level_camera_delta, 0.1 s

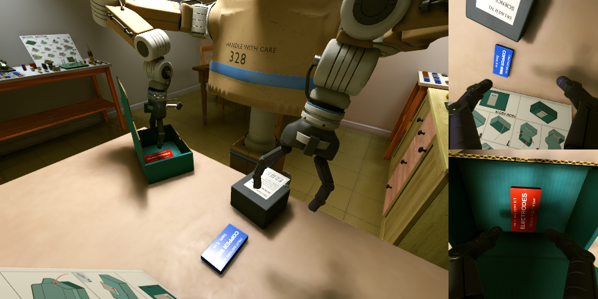R -234 376 640, -15 98 -10, 50 -1 -86, 61, tips 0 -39 146, 0 39 147. L 123 290 296, -22 97 -9, 93 18 -34, 95, tips 0 58 146, 0 -54 147. Base. Camera 465, 1 54 84, 100 -2 0

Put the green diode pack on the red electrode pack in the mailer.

R500483500501500500502t500498500i500501500 L538515462500481497486t500493500i500508500 B500500500
